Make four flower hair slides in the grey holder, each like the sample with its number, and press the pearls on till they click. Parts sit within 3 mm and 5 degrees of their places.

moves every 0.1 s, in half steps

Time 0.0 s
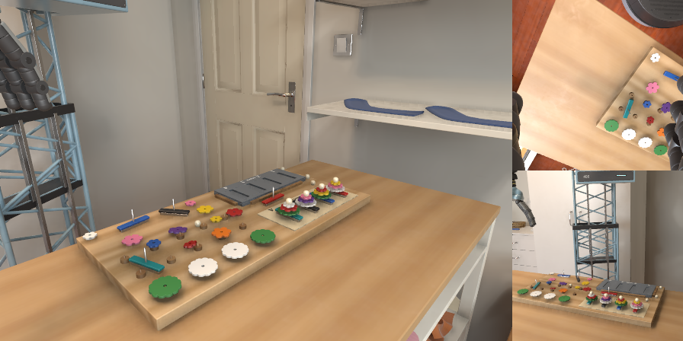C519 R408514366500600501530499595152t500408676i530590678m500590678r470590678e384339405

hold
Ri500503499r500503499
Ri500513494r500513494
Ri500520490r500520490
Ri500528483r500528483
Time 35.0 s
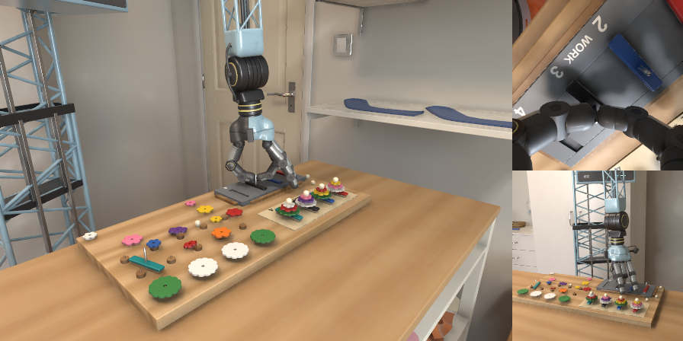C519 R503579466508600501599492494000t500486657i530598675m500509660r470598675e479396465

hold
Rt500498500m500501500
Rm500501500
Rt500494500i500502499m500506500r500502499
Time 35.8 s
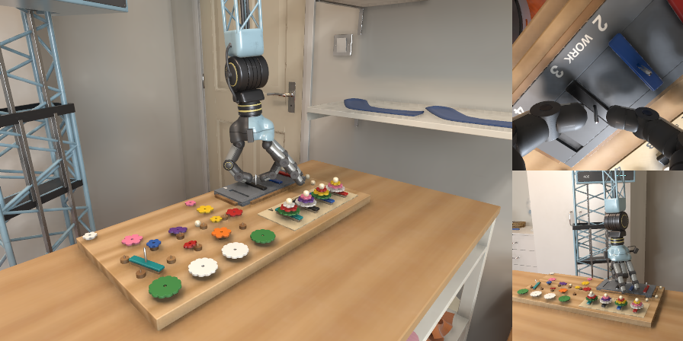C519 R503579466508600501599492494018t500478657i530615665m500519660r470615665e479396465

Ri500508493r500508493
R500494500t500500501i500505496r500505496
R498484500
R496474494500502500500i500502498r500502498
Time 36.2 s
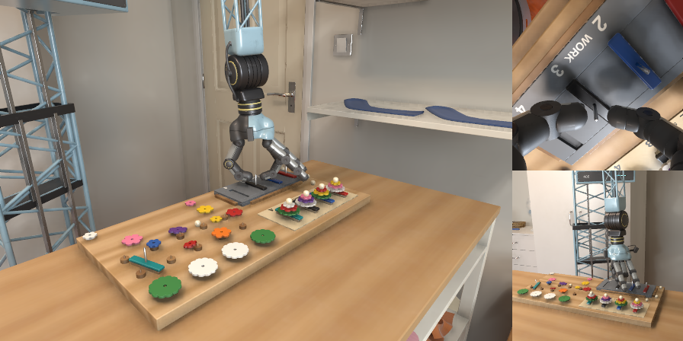C519 R503577466508600501599492494018t500478658i530624658m500519660r470624658e479394465

R491466484500506500500
R479466463500516502500
R468474441500526502500
R459482424500532502500
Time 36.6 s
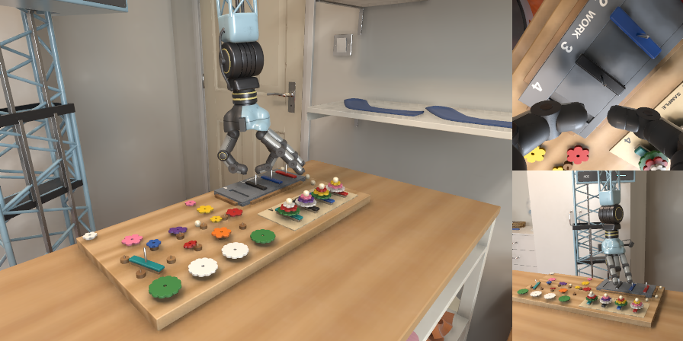C519 R499571459507600500598493482018t500478658i530624657m500519660r470624657e476388460

R453488414500536504500
R449492412502536504500
R451494414502538502500
R451496412500538502500
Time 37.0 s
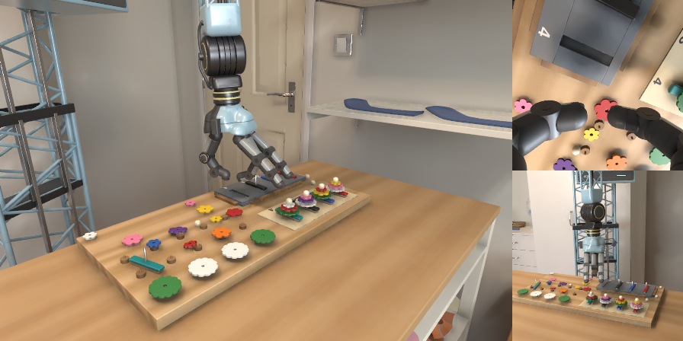C519 R488569440505600499590495456018t500478658i530624657m500519660r470624657e469385445

R451498410500538502500
R451498414502538502500
R451500412502536504500
R449502410500536504500
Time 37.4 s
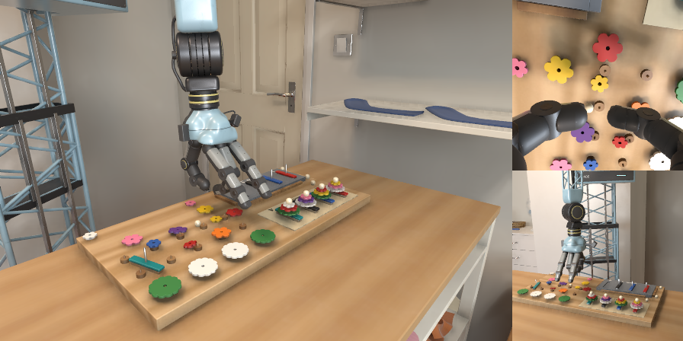C519 R478568421503600499574497432018t500478658i530624657m500519660r470624657e463385433

R451502414500538502500
R451502414502538502500
R449504410502538502500
R453506412502536502500
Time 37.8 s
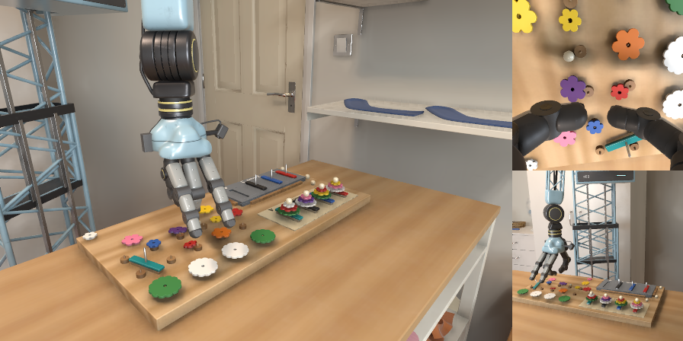C519 R467569401501600500551499414018t500478658i530624657m500519660r470624657e458387425

R453508414500536502500
R457508420500534500500
R461510430500530500500
R470510447500522500500
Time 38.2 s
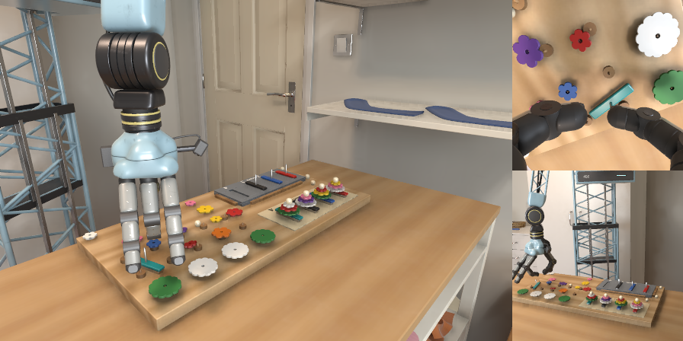C519 R457571384500600501528501404018t500478658i530624657m500519660r470624657e454391418

R481514467500514500500
R491510484500508500500
R496504494
hold
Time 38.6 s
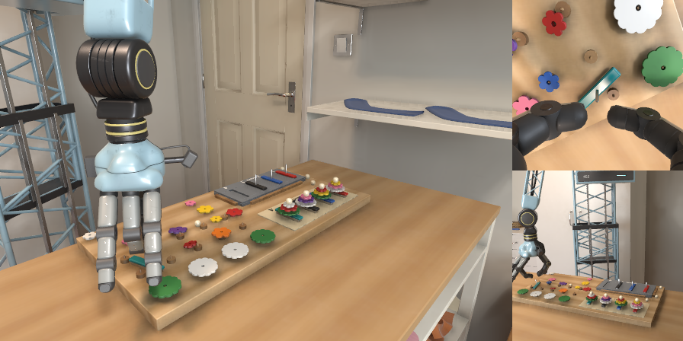C519 R455573379500600501520501402018t500478658i530624657m500519660r470624657e453394415

hold
hold
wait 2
R502500502
hold
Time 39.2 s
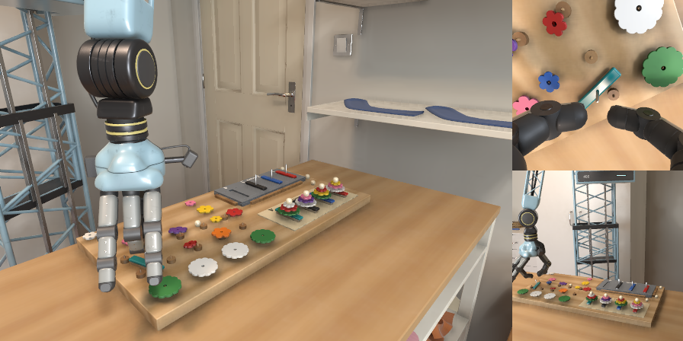C519 R455573380500600501521501402018t500478658i530624657m500519660r470624657e453394415

hold
hold
R502504500
R504512500
R504520500
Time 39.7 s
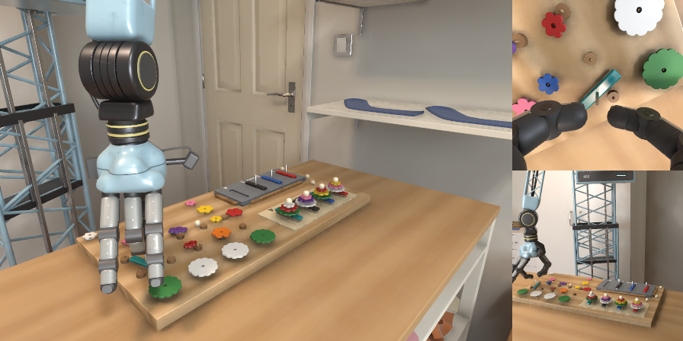C519 R455574380500600501521501402018t500478658i530624657m500519660r470624657e453396415

R502524500
R500522500
R500518500
R500514500
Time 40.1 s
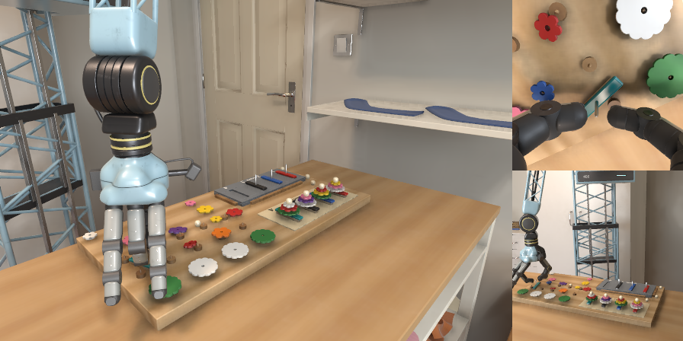C519 R456579380500600501521501402018t500478658i530624657m500519660r470624657e454400414

R498510500
hold
hold
R500500500
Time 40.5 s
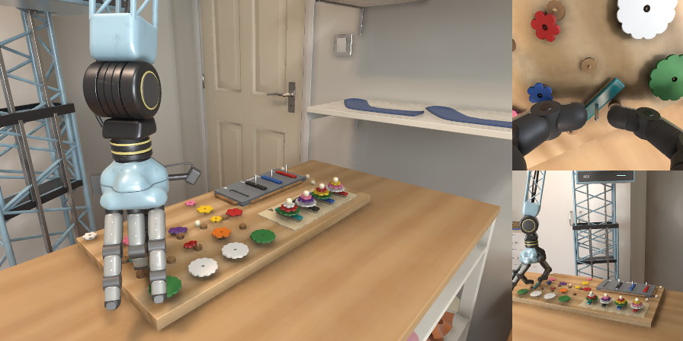C519 R456581380500600501521501402018t500478658i530624657m500519660r470624657e453401414

hold
Rt500502500m500498500
Rt500505500m500495500
Rt500505500m500495500
Rt500504500m500495500
Rt500504500m500495500
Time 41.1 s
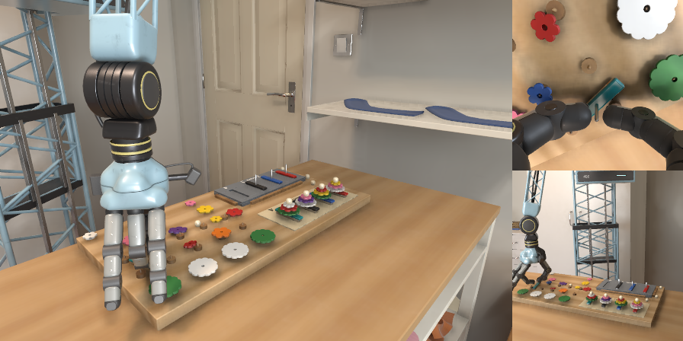C519 R456581380500600501521501402009t500482658i530624657m500515660r470624657e453401414

Rm500495500
Rt500504500m500495500
Rt500504500m500495500
Rt500500499m500499499
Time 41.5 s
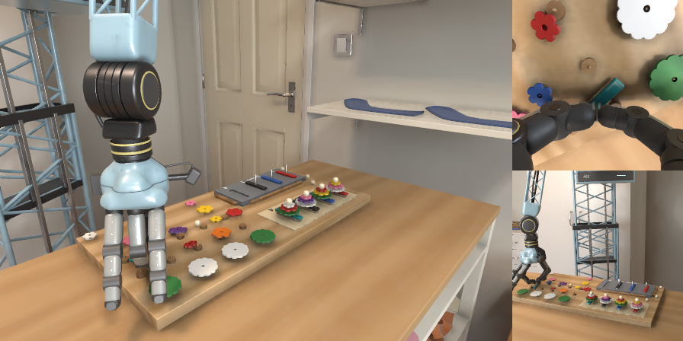C519 R456581380500600501521501402001t500486659i530624657m500510661r470624657e453401414

Rt500501498i500498502m500497497r500498502
Rt500503497i500493506m500494496r500493506
Rt500503498i500493506r500493506
R500498500i500492506r500492506
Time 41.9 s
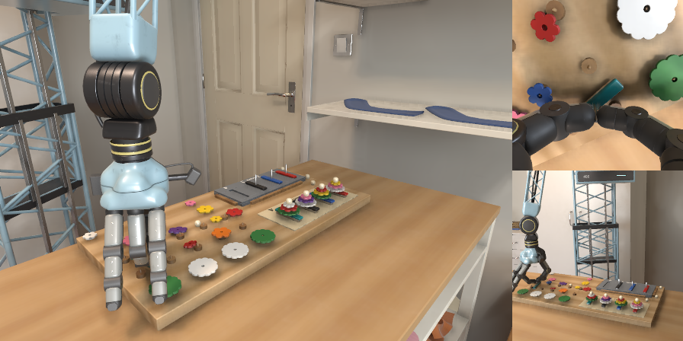C519 R456581380500600501521501402000t500486657i530618662m500509659r470618662e453401414

R500492500t500503499i500492506r500492506
R500482502i500492506r500492506
R504474508i500492505r500492505
R507470516500502500500i500492505r500492505
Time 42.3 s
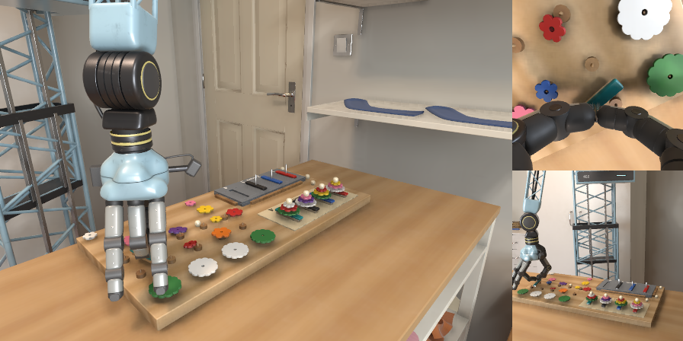C519 R456576381500600501521501402000t500486657i530608669m500509659r470608669e453398415

R517472533502504500500i500492505r500492505
R524476551502506500500i500492505r500492505
R532482565502508500500i500492504r500492504
R537484575504510500500e528480545
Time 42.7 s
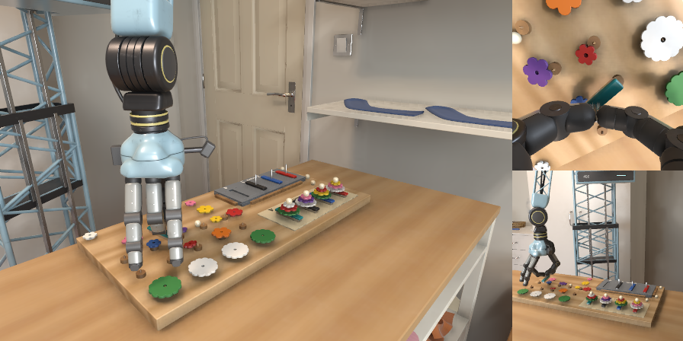C519 R462571392501600502515502401000t500486658i530599675m500509659r470599675e456392421

R541490586504510498500e532484551
R543492590504510498500i500497501r500497501e530486551
R545494592504510500500e528490549
R545496594506510500500e528490551
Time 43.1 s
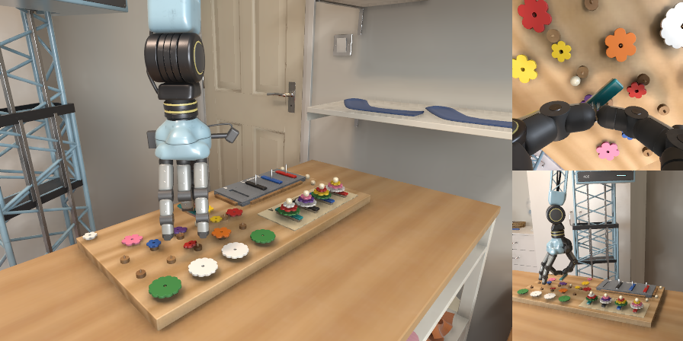C519 R471570412501600505508505400000t500486658i530595676m500509659r470595676e463388431

R544500596506510498500e528494551
R545500594504510498500e524496547
R545502592504510498500e524498549
R543506592504510498500e524502549
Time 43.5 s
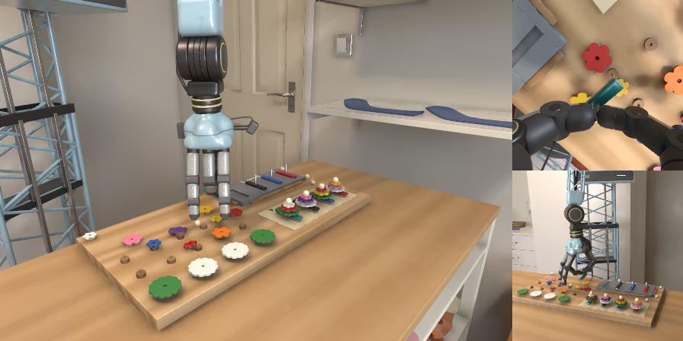C519 R481570432503600508500508400000t500486658i530595676m500509659r470595676e469387442

R545508592504510498500e522506545
R541510588504510498500e520508541
R535514575504508498500e517512533
R528516559504506500500e511516518
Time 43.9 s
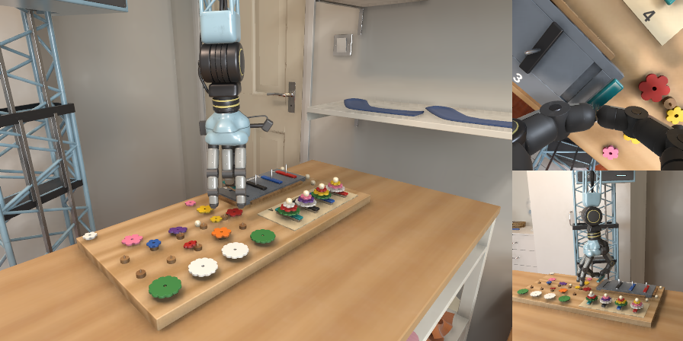C519 R489573450504599510493511401000t500486658i530595676m500509659r470595676e473389452

R519516539502504500500e508518508
R511514520502504498500e504514500
R506508508e500508494
R502502502e498500494
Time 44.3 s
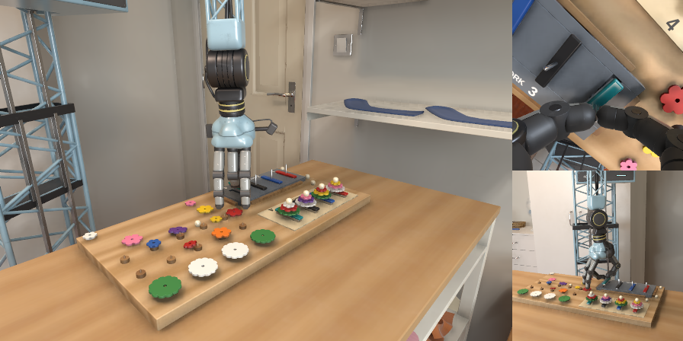C519 R491575454505599511491512401000t500486658i530595676m500509659r470595676e475392454

R500500500e498500494
Re498500494
hold
hold
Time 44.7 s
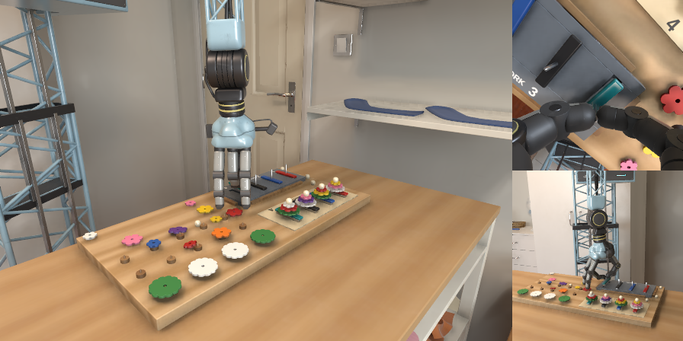C519 R491575454505599512491512401000t500486658i530595676m500509659r470595676e475392453

R500502500500494502500
R498506500502488502500
R500508502502490502500
R500508498
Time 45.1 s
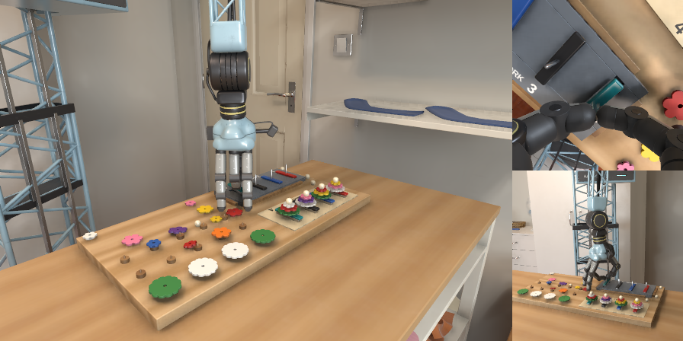C519 R491577454503599513497513401000t500486658i530595676m500509659r470595676e477394458

R500504494
R498502494
R502502496494500506500e516506553
R506502500488500512500e530512607
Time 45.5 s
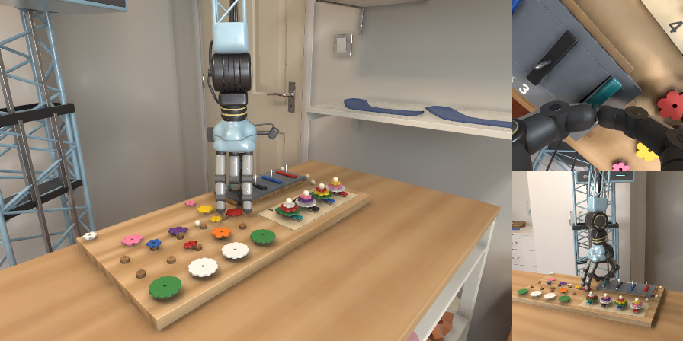C519 R491577453500599510496510401000t500486657i530595676m500509660r470595676e478395462

R510502508482500511500
R506504510478500507500
R502504506482500501500
R498504504488500496500
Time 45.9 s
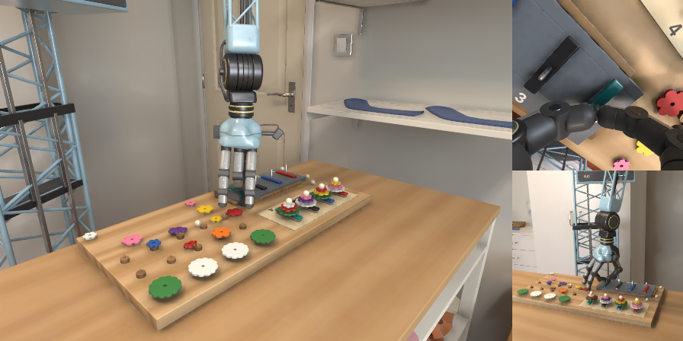C519 R492578455496600497496497400000t500486658i530595676m500509659r470595676e483398483

hold
hold
hold
hold
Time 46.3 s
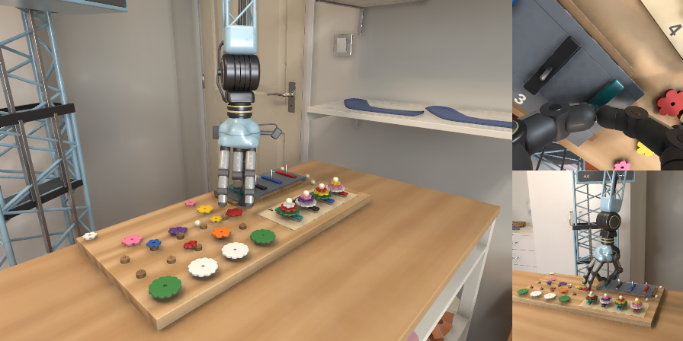C519 R492579455497600496496496400000t500486658i530595676m500509659r470595676e482397480

Rm500496498
Rt500501499m500498499
Rt500499500m500501500
hold
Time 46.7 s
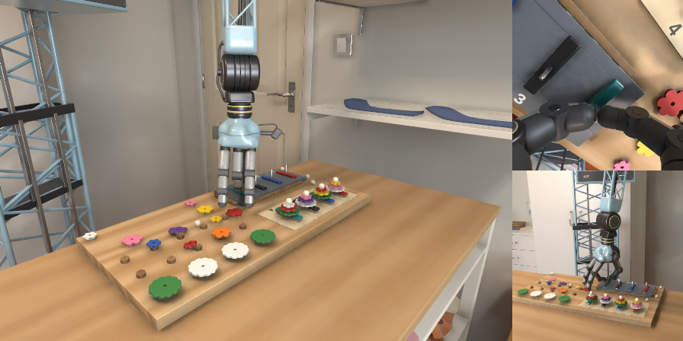C519 R492579455497600496496496400001t500485658i530595676m500510660r470595676e482397480

Rt500499500m500501500
Rt500499500m500501500
Rt500497500m500502500
Rt500493500i500507497m500507500r500507497
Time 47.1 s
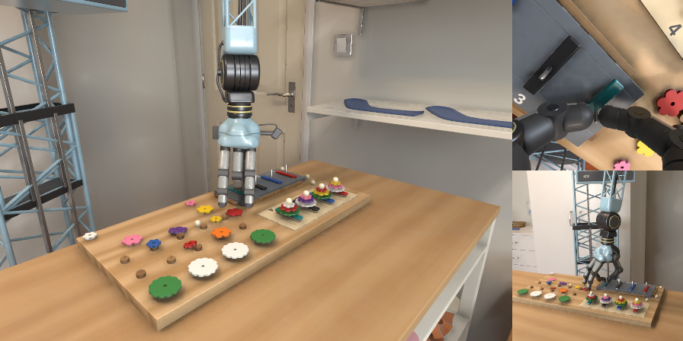C519 R492579455497600496496496400005t500483658i530595676m500512660r470595676e482397480

Rt500491500i500518490m500510500r500518490
Rt500489501i500520488m500512500r500520488
Rt500488501i500518488m500512500r500518488
Rt500488500i500513491m500512500r500513491
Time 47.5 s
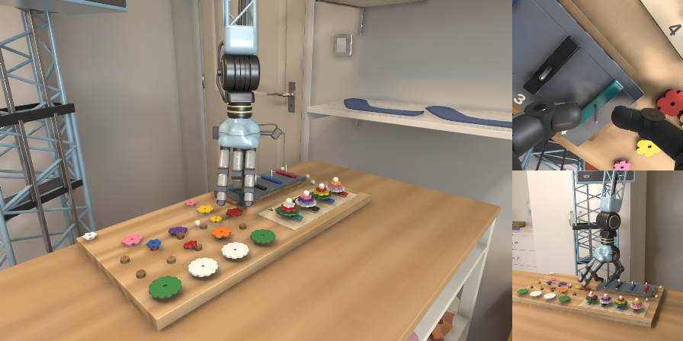C519 R492579455497600496496496400031t500471658i530617663m500525660r470617663e482397480

Rt500488503i500509493m500512502r500509493
Rt500493502
Rt500497501
hold
R500498500i500501499r500501499
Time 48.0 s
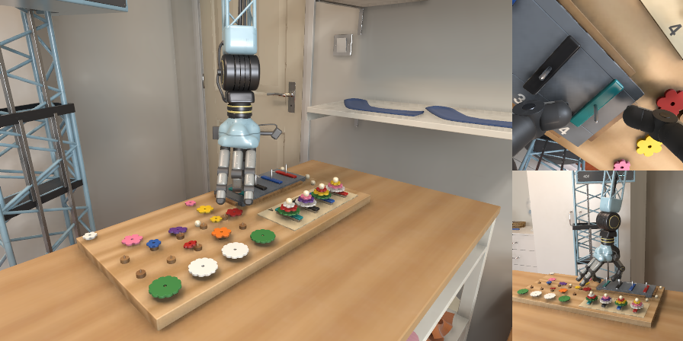C519 R492579455497600496496496400049t500463659i530624658m500535662r470624658e482397480

R500490500
R498480500
R498470490500496500500
R497464476500492500500
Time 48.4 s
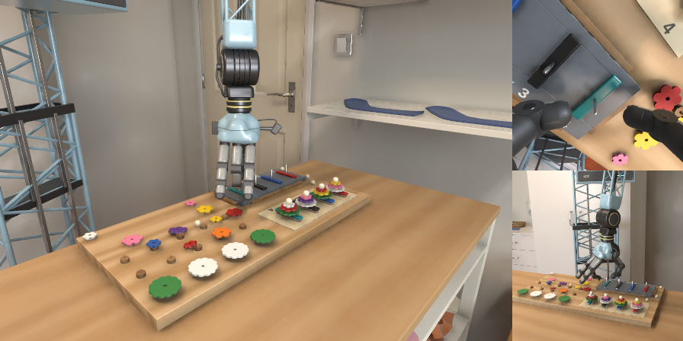C519 R492575454498600496497496400049t500463660i530624657m500535662r470624657e482393480

R494466450500486500500
R487476427502480500500
R485486409504474500500
R486492397504470500500
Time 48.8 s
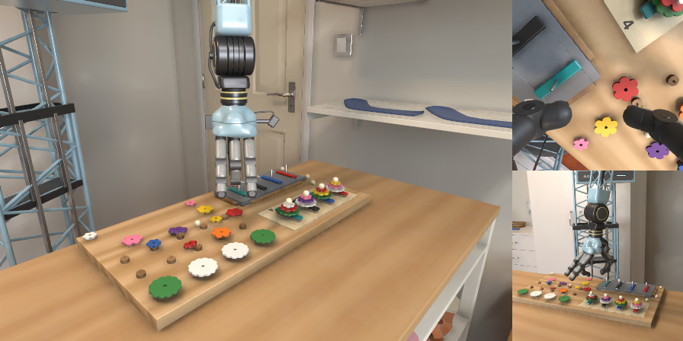C519 R490569440499600497512497401049t500463660i530624657m500535662r470624657e478388467

R484498393502468500500
R484500393502468498500e473506415
R484502393502470498500e471510417
R484504393502470500500e471514421
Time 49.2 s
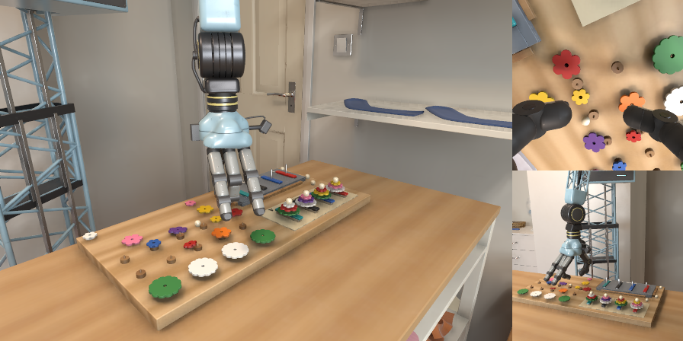C519 R486569416500600498535498406049t500463660i530624657m500535662r470624657e472390449

R484506395502468500500e471520425
R484510395502468500500e471524429
R484514397502470500500
R486514399502472500500
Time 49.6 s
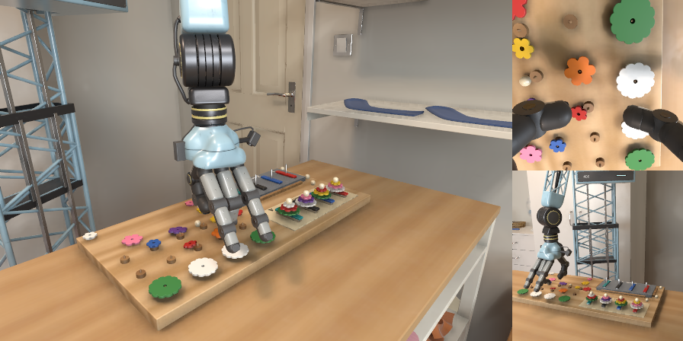C519 R483571394500600500557500418049t500463660i530624657m500535662r470624657e466395433

R487516411500476500500
R489518428500478500500
R494520450500484500500
R497518470500492498500
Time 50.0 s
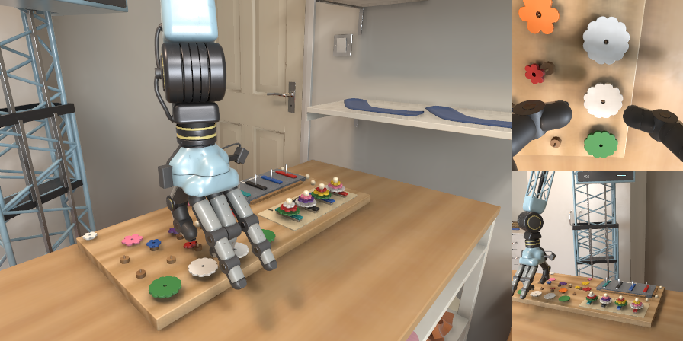C519 R480575378499600502569502428049t500463660i530624657m500535662r470624657e461402423

R500512488
R498504496498500500500
R500500500
hold
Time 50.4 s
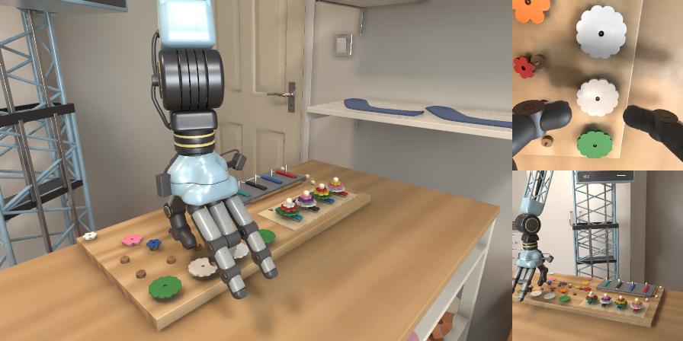C519 R480577376500600501570501429049t500463660i530624657m500535662r470624657e460404422

hold
R500504500
R502512500
R502518500
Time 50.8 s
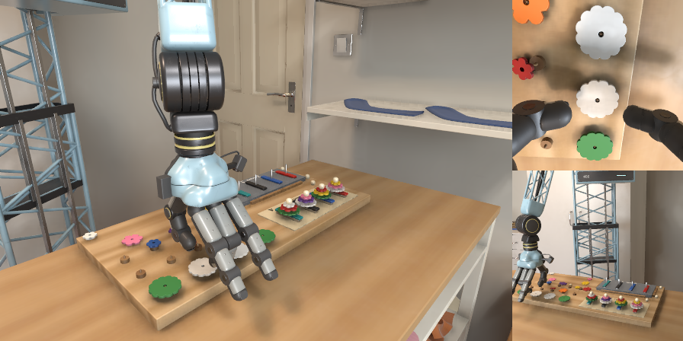C519 R480578376500600501570501429049t500463660i530624657m500535662r470624657e461405422

R502522500
R500522500
R498520502
R500514500
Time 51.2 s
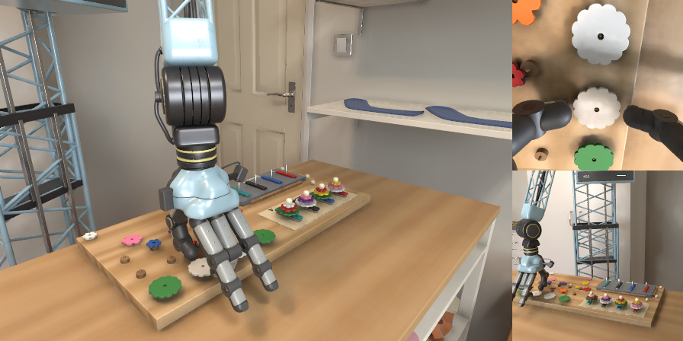C519 R481583376500600501570501429049t500463660i530624657m500535662r470624657e461409421

R500510500
hold
hold
hold
R500500500t500502498m500498498
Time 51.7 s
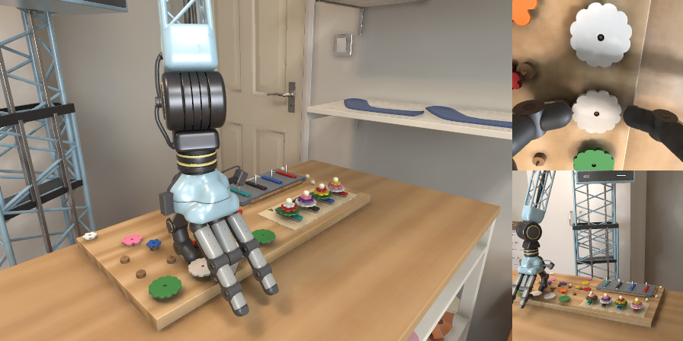C519 R481584376500600501570501429049t500463660i530624657m500535662r470624657e461411421

Rt500504498m500495498
hold
Rm500495500
Rt500498501m500498500
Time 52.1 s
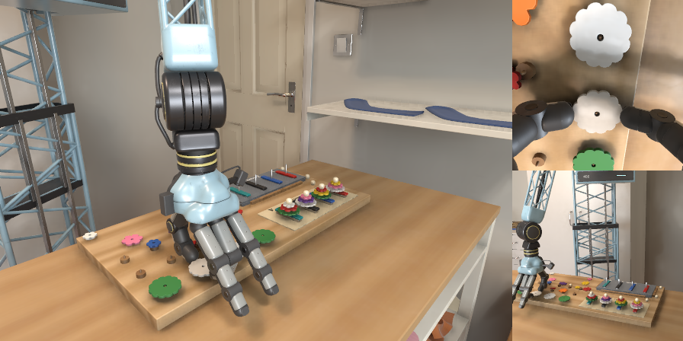C519 R481584376500600501570501429043t500466658i530624657m500532660r470624657e461411421

Rt500500501i500495504m500496498r500495504
R500496500t500501500i500493506m500496498r500493506
R500490500t500503498i500492506m500496498r500492506
R500480504500498500500i500492506r500492506
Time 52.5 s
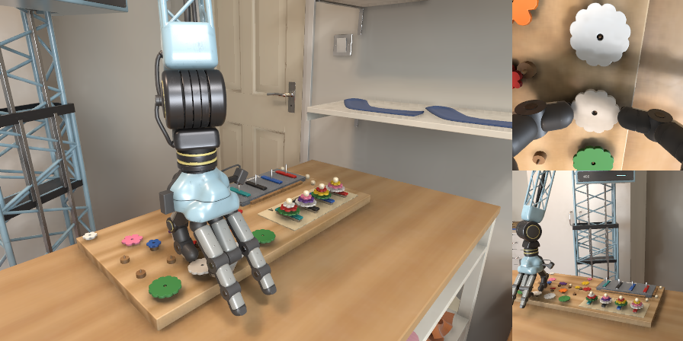C519 R481583376500600501570501429041t500465659i530618662m500529659r470618662e461410421

R504470510500496500500i500492506m500497499r500492506
R509464522500494500500t500504499i500492505m500494499r500492505
R516468541500490500500i500492505r500492505
R524470557500484500500i500492505r500492505
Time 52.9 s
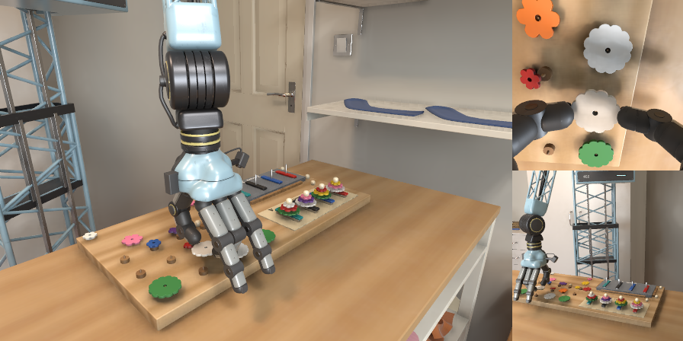C519 R483576381500600501574500432040t500465658i530608669m500529659r470608669e462402424

R529474573500480500500i500493504r500493504
R535478585500478500500i500494503r500494503
R535480593500476500500e528472557
R538482598502474500500
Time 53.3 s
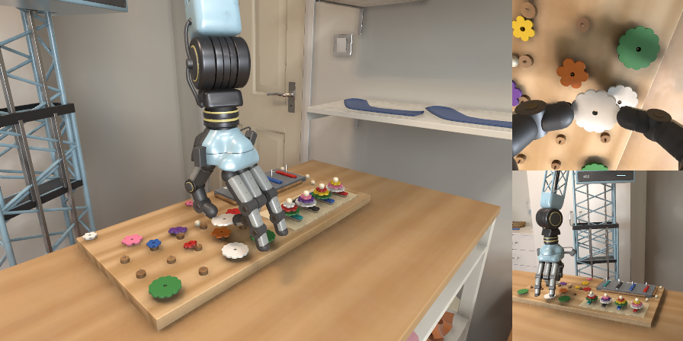C519 R490571398500600500584500445040t500465658i530601673m500529659r470601673e466395434

R540486600502474500500
R540486598500474500500
R538488600500474502500
R540490602500474502500
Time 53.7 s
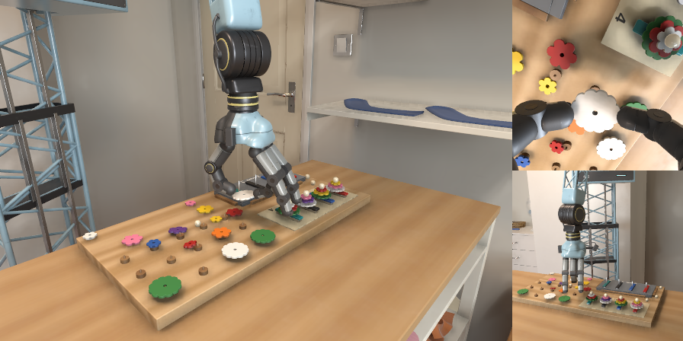C519 R498568420500600501593500463040t500465658i530600673m500529659r470600673e472390448

R540492602502474500500
R538494600502474500500
R538496598500474500500
R540496600500474500500
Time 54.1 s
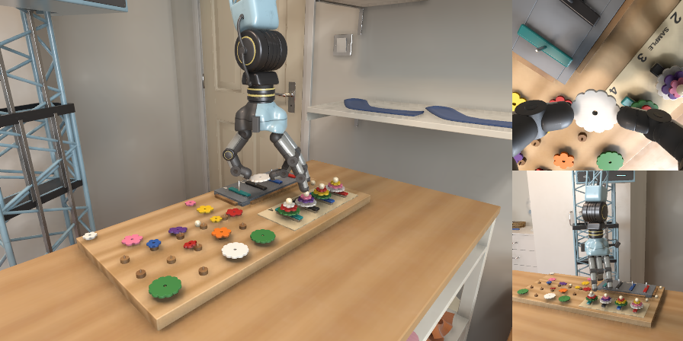C519 R507567441500600501598500482040t500465658i530600673m500529659r470600673e477388463

R540498602500474500500e519502581
R538498600500472500500e517504583
R538500600500472498500e513506579
R540504600500474498500
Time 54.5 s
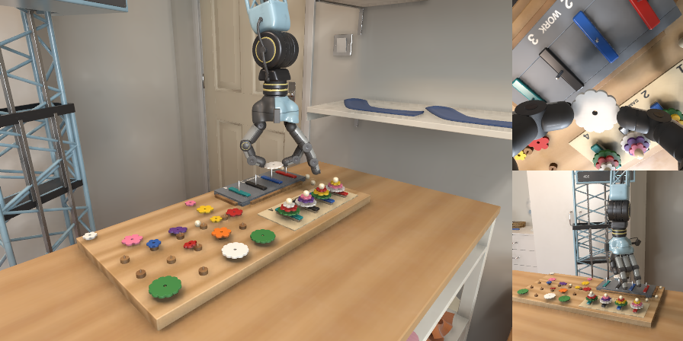C519 R515567463500600501600500503040t500465658i530600673m500529659r470600673e480389481

R538506598500474500500
R537508589500476500500
R531512577500480500500
R524516559502484498500
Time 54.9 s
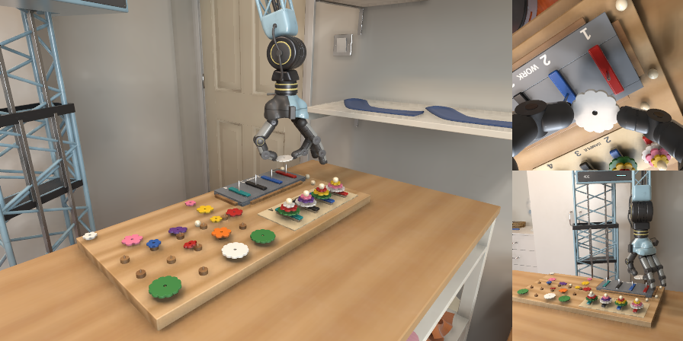C519 R523569483500600501598500521040t500465658i530600673m500529659r470600673e482392497

R513518537502490498500
R507516518
R504508508500498500500
hold
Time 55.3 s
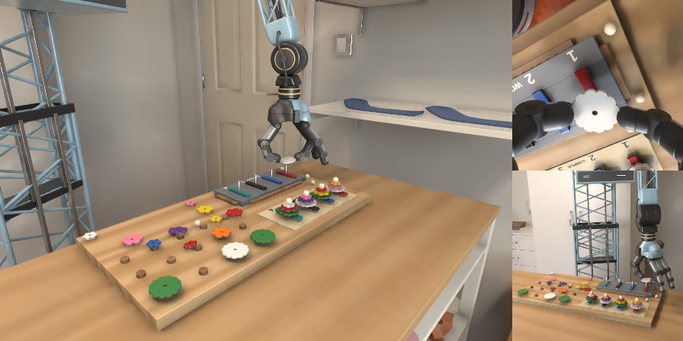C519 R525572488500600501597500525040t500465658i530600673m500529659r470600673e483396500

hold
R498500498
hold
hold
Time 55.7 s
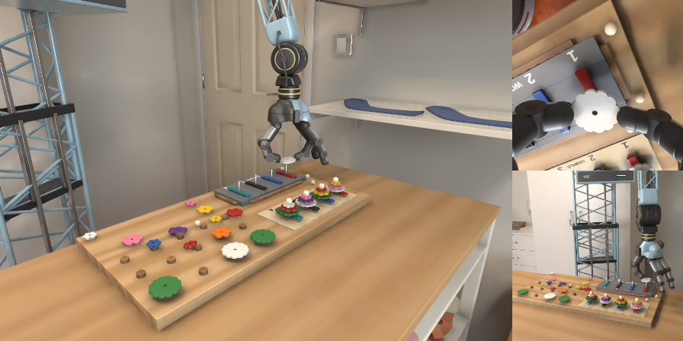C519 R525572488500600501597500526040t500465658i530600673m500529659r470600673e483396499

R498504500498500504500
R496512498498500508500
R496518500498500508500
R498522500
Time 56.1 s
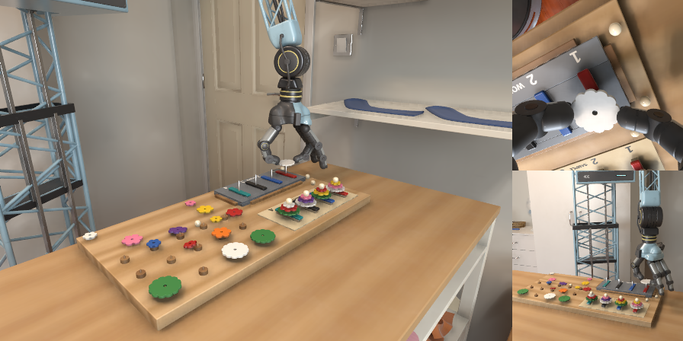C519 R524574488496600500597504526040t500465658i530600673m500529659r470600673e483399502

R500524500
R498524498
R500518500
R500514500
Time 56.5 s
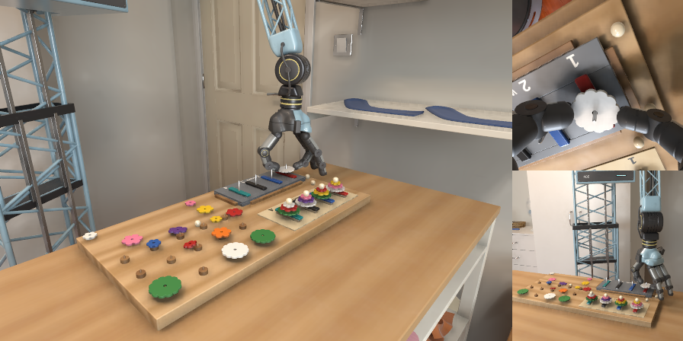C519 R524579488495600500597505526040t500465658i530600673m500529659r470600673e484404503

R500508500
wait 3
Rt500502499m500497499
Rt500501500m500499500
Rt500500501m500501500
